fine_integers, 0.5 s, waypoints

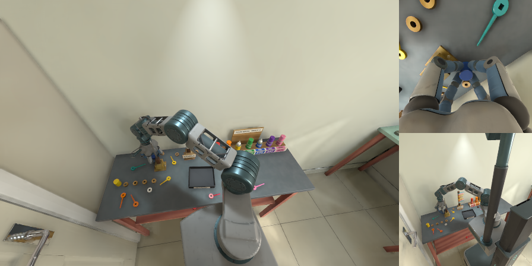R 553 315 39, 0 0 -100, 100 -10 0, 20, tips 0 -19 156, 20 0 157, 0 21 157, -19 0 157. Base. Camera 18 145 788, 66 -16 -73, -23 -97 0
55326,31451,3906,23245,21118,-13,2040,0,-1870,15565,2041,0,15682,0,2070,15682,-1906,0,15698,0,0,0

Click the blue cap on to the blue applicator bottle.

54931,31404,13412,22783,21616,47,562,0,1608,12898,-3078,0,10918,0,-2874,11023,3217,0,10830,1,1,1
